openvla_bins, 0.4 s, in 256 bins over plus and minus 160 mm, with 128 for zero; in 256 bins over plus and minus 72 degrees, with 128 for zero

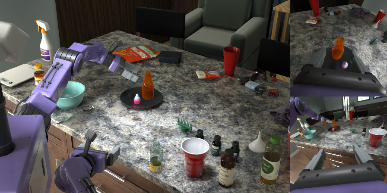R -131 159 1224, 27 -20 94, 96 12 -25, 88. L -44 -101 1827, 85 47 24, -2 49 -87, 78. Camera 918, -1 -88 -48

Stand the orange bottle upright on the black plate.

128 128 128 128 128 128 239 122 114 120 128 128 128 212
